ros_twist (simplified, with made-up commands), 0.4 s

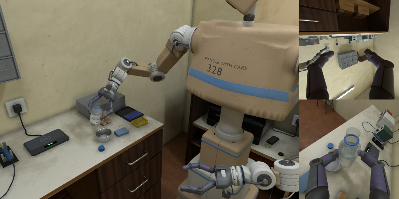R 407 -474 920, 79 21 -57, 49 -78 39, 42, tips 0 -31 145, 0 28 146. L 392 31 870, 53 -81 -24, 84 54 5, 80, tips 0 49 146, 0 -48 146. Camera 864 320 1431, -64 -63 -44, -70 72 0

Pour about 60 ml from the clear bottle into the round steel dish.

right_twist: {linear: {x: -0.029, y: -0.119, z: -0.028}, angular: {x: -0.52, y: -0.03, z: 0.00}}
right_gripper: {position: 0.027}
right_thumb: {thumb_x: 0.000, thumb_y: 0.000, thumb_z: 0.000}
right_index: {index_x: 0.000, index_y: 0.000, index_z: 0.000}
left_twist: {linear: {x: 0.000, y: 0.000, z: 0.000}, angular: {x: 0.00, y: 0.00, z: 0.00}}
left_gripper: {position: 0.080}
left_thumb: {thumb_x: 0.000, thumb_y: 0.000, thumb_z: 0.000}
left_index: {index_x: 0.000, index_y: 0.000, index_z: 0.000}
